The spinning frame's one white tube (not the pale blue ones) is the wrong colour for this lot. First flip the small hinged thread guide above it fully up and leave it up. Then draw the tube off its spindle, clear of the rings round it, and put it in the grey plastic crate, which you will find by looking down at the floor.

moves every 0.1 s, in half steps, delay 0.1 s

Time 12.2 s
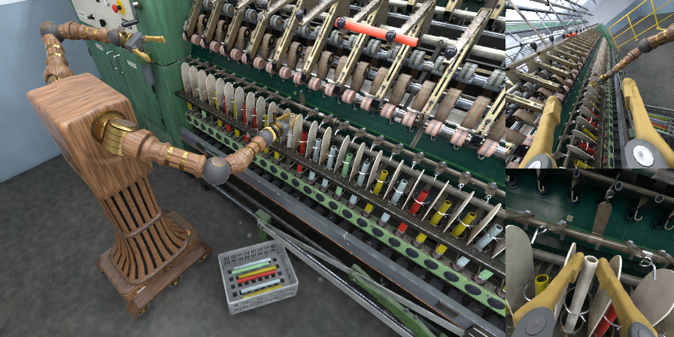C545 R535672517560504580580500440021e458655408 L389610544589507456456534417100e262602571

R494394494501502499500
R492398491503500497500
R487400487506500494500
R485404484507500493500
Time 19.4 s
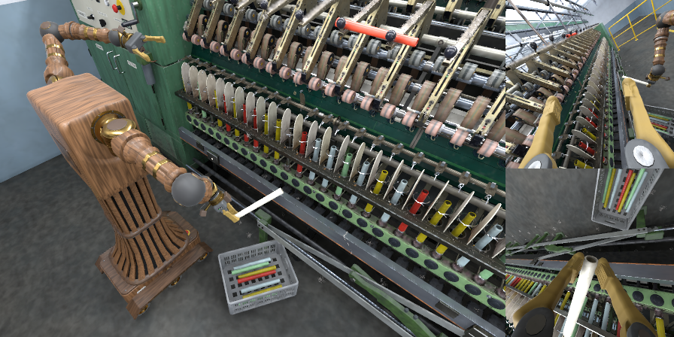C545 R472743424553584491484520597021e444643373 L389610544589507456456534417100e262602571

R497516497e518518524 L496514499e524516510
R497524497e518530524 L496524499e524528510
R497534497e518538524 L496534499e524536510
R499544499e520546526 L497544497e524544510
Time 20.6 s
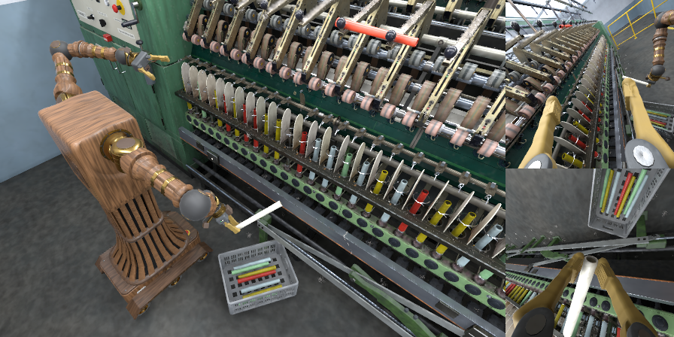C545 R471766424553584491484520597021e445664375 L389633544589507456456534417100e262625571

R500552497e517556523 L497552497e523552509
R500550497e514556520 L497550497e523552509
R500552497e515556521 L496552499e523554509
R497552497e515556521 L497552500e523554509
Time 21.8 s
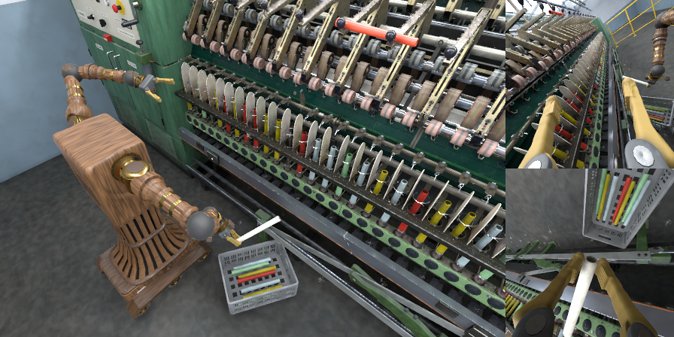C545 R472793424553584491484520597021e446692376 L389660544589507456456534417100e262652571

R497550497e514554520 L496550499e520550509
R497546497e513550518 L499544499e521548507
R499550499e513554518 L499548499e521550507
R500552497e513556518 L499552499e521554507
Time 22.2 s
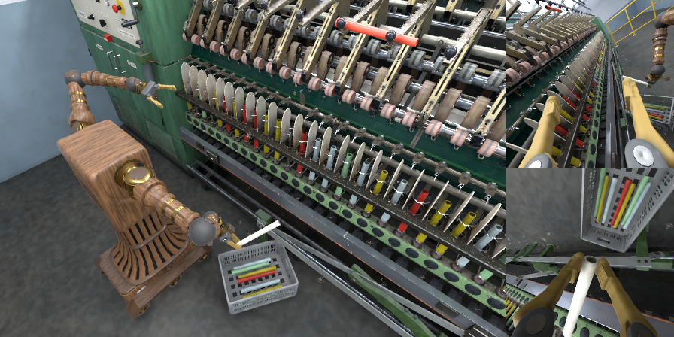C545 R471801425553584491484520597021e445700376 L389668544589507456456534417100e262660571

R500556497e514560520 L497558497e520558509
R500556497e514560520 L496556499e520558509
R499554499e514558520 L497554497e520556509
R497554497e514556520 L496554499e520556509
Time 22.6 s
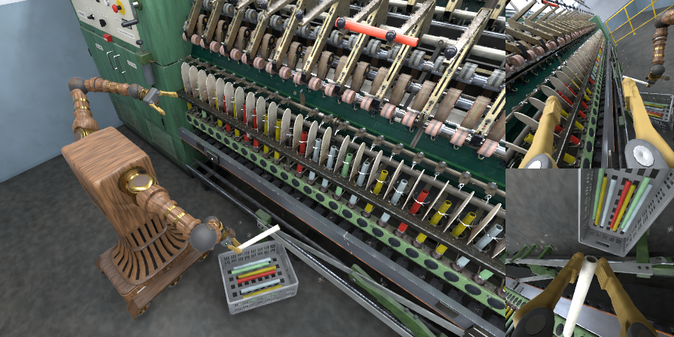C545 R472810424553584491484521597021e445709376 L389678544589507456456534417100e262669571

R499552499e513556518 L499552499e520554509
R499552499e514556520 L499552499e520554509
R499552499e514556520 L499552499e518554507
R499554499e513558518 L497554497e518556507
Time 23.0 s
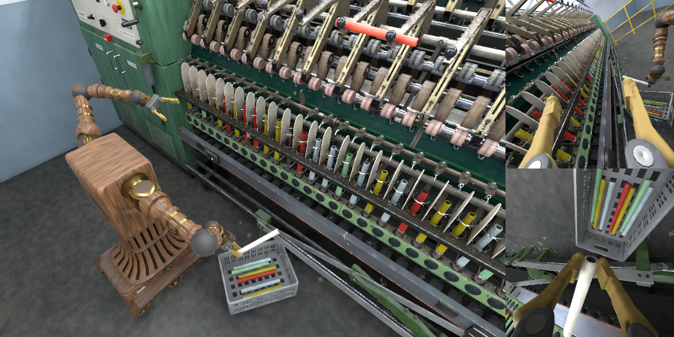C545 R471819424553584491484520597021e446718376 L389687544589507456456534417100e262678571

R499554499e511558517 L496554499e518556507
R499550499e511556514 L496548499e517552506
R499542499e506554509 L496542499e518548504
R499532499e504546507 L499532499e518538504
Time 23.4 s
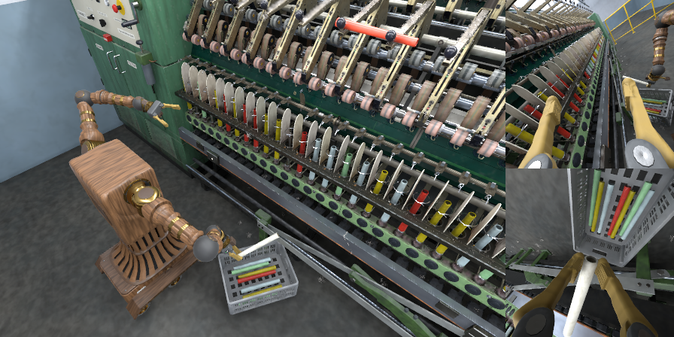C545 R471828424553584491484520597021e445727375 L389695544589507456456534417100e262687571

R500522497e507534510 L499522499e518528504
R500514497e510518516 L499512499
Re514508517
R499502499
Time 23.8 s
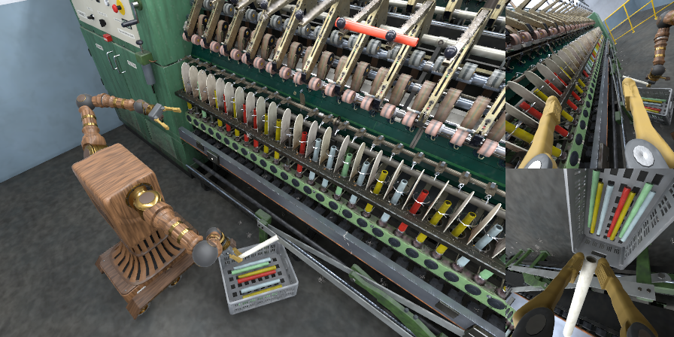C545 R472831424553584491484520597021e444731374 L389698544589507456456534417100e262690571

hold
hold
hold
hold
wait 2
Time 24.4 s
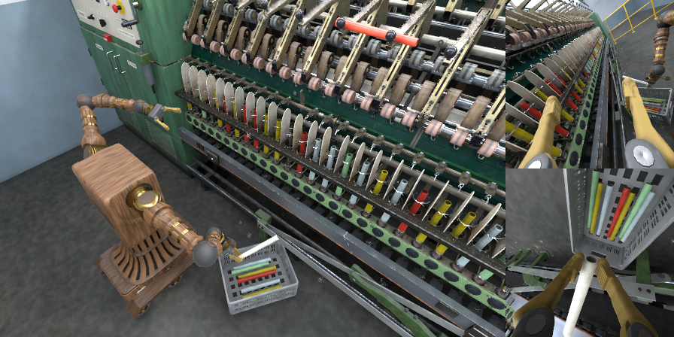C545 R471831424553584491484520597021e444731374 L389698544589507456456534417100e262690571

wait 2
R499502499500498503500
R497508497499498507500
R496518496497498517500
R494528494497500525500
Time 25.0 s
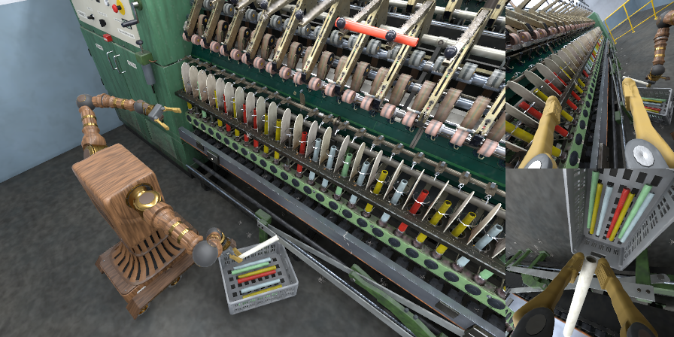C545 R471832424551585491483520596021e444731374 L389698544589507456456534417100e262690571

R493538493497500534500
R493544493497498540500
R492546491497498545500
R492548491497498545500e532500550
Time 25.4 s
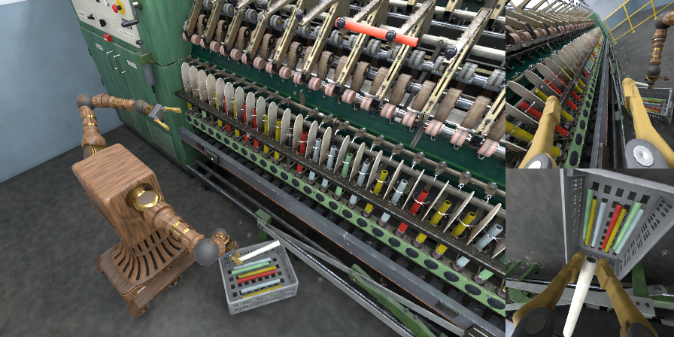C545 R470838423534593489478519596021e447731377 L389698544589507456456534417100e262690571

R492546491497500545500
R490548493497498545500
R492548494497498545500
R492550494498498544500
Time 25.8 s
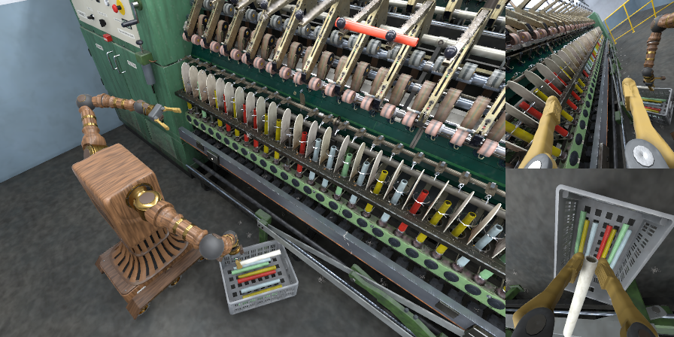C545 R469846422509599487473515595021e452731385 L389698544589507456456534417100e262690571

R493558496498500538500
R493566496498500530500
R493582499500500520500
R494596497500500511500
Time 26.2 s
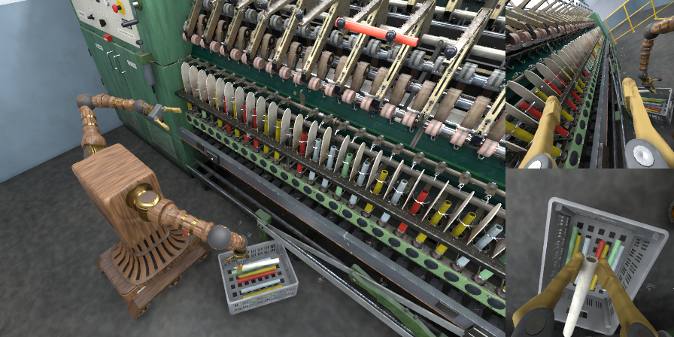C545 R468856421488598486470510595021e457736398 L389698544589507456456534417100e262690571

R494606497500500506500
R496612499
R496614499
R496614499
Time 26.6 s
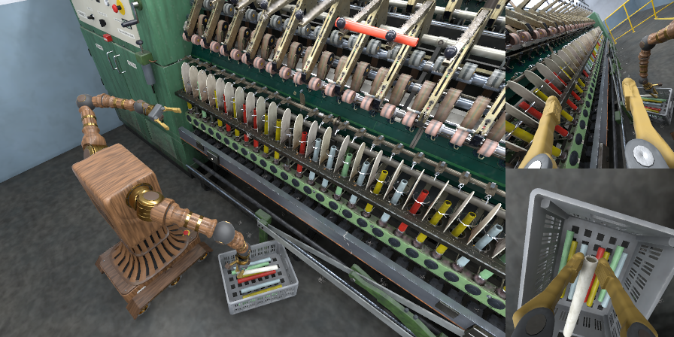C545 R468874421484598485469509595021e456751409 L389698544589507456456534417100e262690571

R496606499
R496594499
R497576497
R497560497
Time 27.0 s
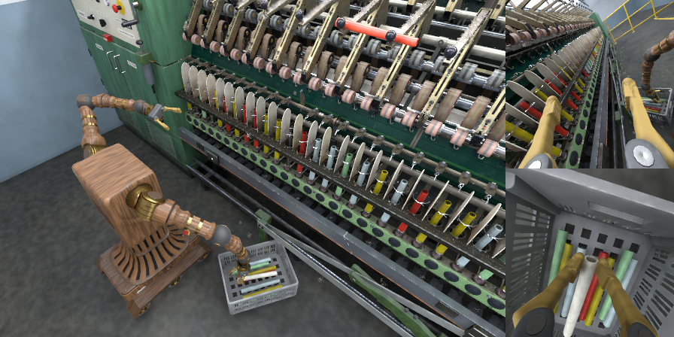C545 R468891421484598485469509595021e449769416 L389698544589507456456534417100e262690571

R497546497
R494534500
R494522500
R494512500500500500500e462542515
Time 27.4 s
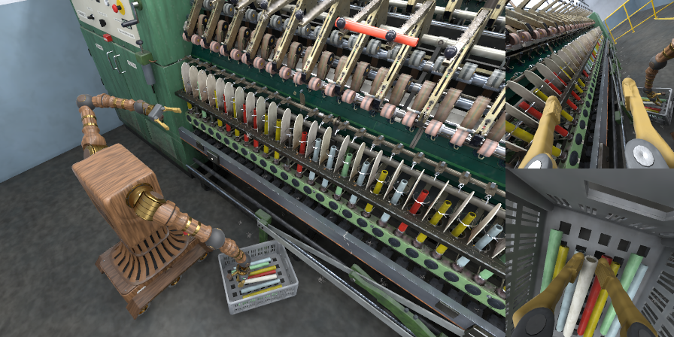C545 R468900421484598486469509595021e442779419 L389698544589507456456534417100e262690571

hold
R497498497
hold
hold
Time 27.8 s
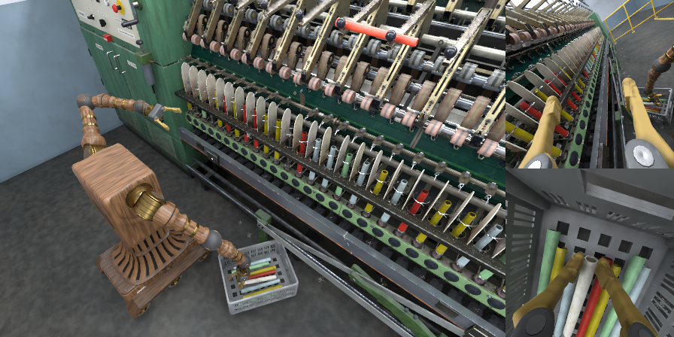C545 R468901421484598486469509595021e439781419 L389698544589507456456534417100e262690571

hold
hold
hold
R496494499500500500515
hold
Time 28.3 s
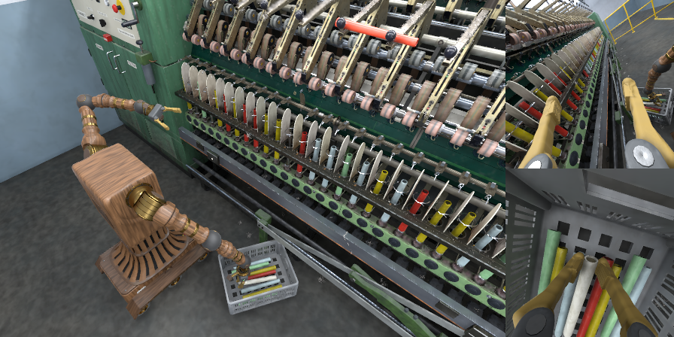C545 R468901420484598486469509595021e439781419 L389698544589507456456534417100e262690571

hold
hold
R496492501
R497486503
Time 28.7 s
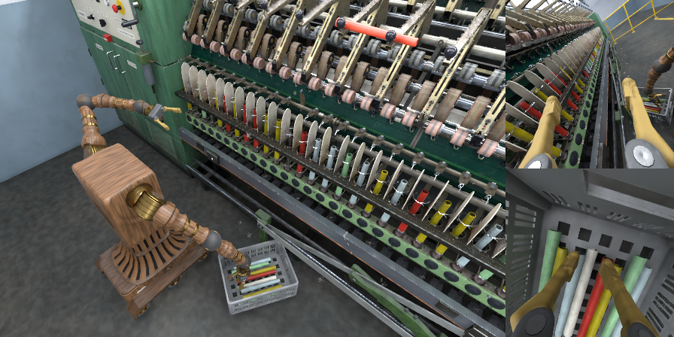C545 R467901420484598485469509595036e439782419 L389698544589507456456534417100e262690571

R500478503
R504464504
R506448506501500499500
R506426509
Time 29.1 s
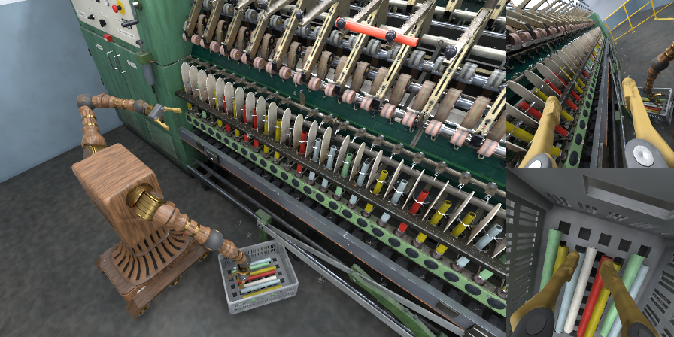C545 R468897421484598486469509595036e444776416 L389698544589507456456534417100e262690571

R501406507
R496388504500500500500
R490376501
R486370500
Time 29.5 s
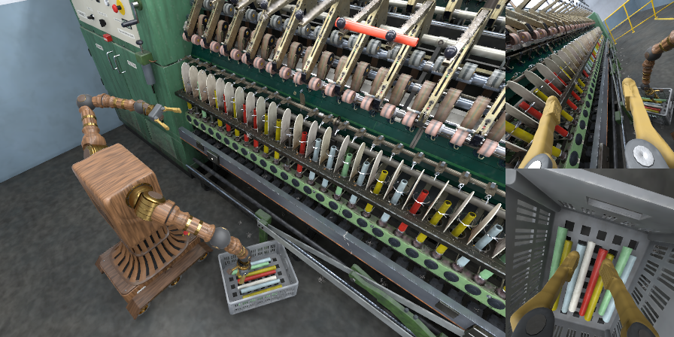C545 R469881422485598486469509595036e453758408 L389698544589507456456534417100e262690571

R483364497500500500540
R480362497499500501540
R480362497499500501540
R480362497499500501540
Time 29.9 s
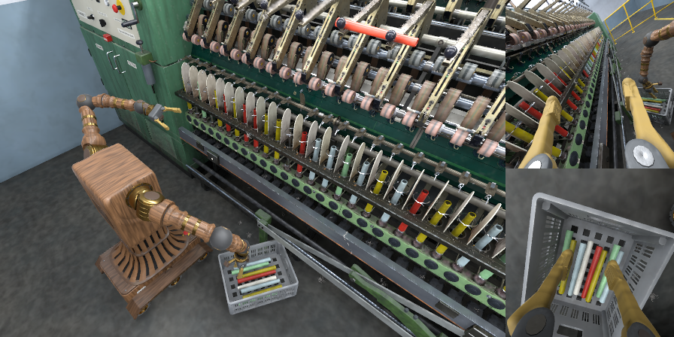C545 R466859422485598486469509595074e455740395 L389698544589507456456534417100e262690571

R482364496499500501526
R484376496
R487392496
R490418496
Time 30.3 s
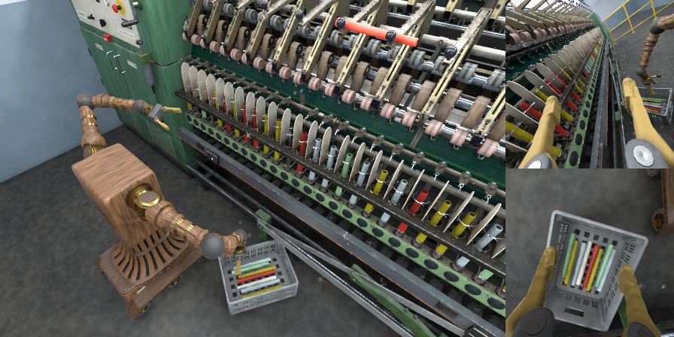C545 R464839422485598486470509595100e448731380 L389698544589507456456534417100e262690571

R493440496
R494466497
hold
R499494499
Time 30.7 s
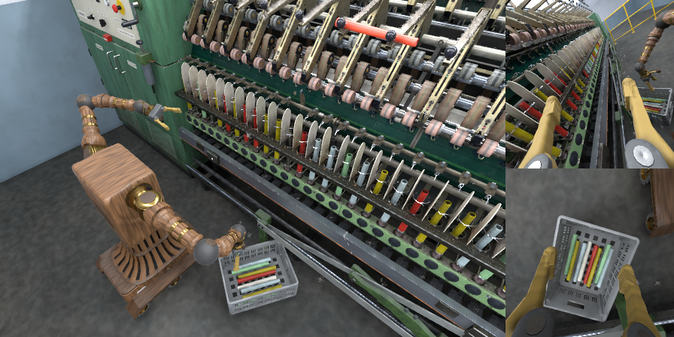C545 R463832422485598486469509595100e445730375 L389698544589507456456534417100e262690571

hold
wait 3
R500498500
hold
hold
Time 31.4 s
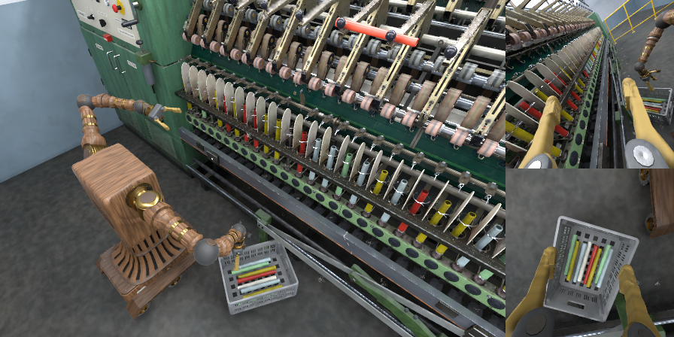C545 R463832422484598485469509595100e445730375 L389698544589507456456534417100e262690571

hold
hold
hold
hold
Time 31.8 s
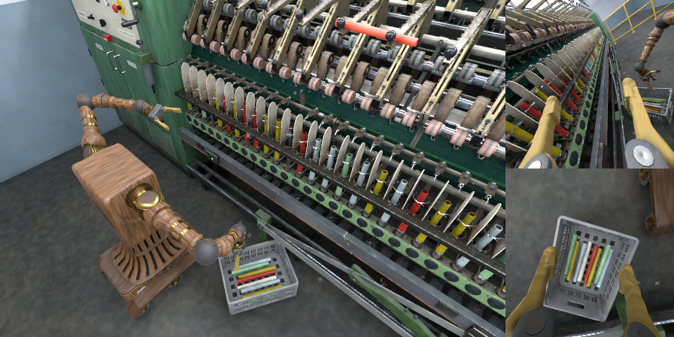C545 R463832422484598485469509595100e445730375 L389698544589507456456534417100e262690571

hold
hold
hold
hold
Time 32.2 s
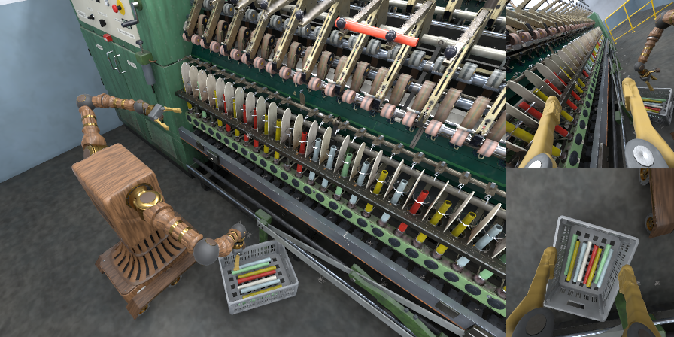C545 R463832422484598485469509595100e445730375 L389698544589507456456534417100e262690571

done
